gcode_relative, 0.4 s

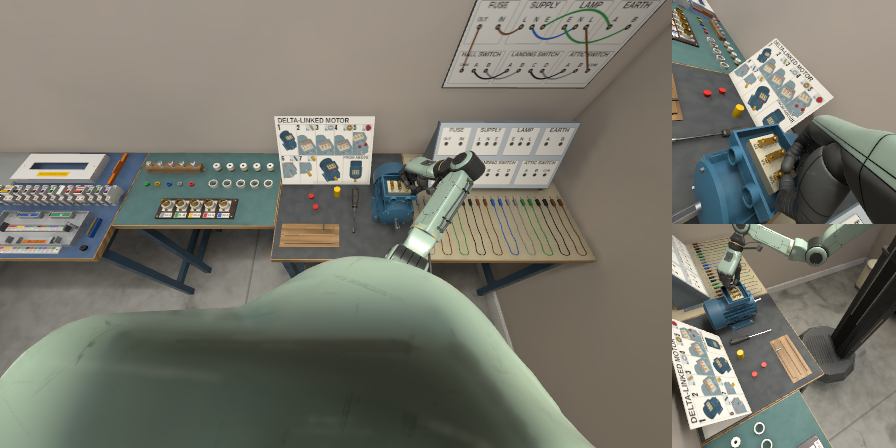R 712 -69 188, 4 4 -100, 63 77 5, 0, tips 18 45 129, 25 66 130, 8 53 86, -14 49 77. Base. Camera 93 20 914, 46 15 -88, 31 -95 0

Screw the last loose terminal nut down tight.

G91 G1 X0.0 Y0.0 Z0.0 A0.0 B0.0 C0.0 S4.3
M100 (thumb) -1.1 -8.9 2.1
M100 (index) -2.3 10.0 1.7
